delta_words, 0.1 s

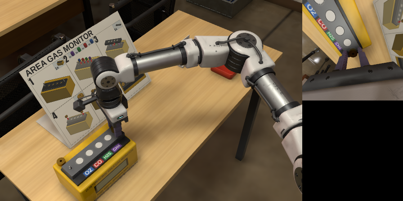R -137 783 624, -1 100 0, -52 -1 85, 31. Base. Camera 925, -3 73 68, 100 4 0

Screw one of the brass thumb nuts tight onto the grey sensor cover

R right 1 away 1 ccw 13
